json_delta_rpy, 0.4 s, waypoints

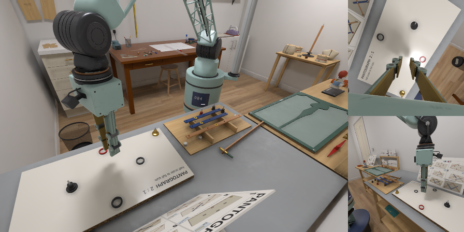R 897 -228 110, 2 -1 -100, -43 -90 0, 30. Base. Camera 1213 64 512, -79 -19 -58, -26 97 3

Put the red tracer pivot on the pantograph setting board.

{"arm": {"position": {"x": -141.7, "y": 89.1, "z": 0.7}, "rotation": {"roll": 0.6, "pitch": 1.4, "yaw": 19.9}}, "base": {"forward": -0.1, "left": 0.0, "turn_left": 0.0}}
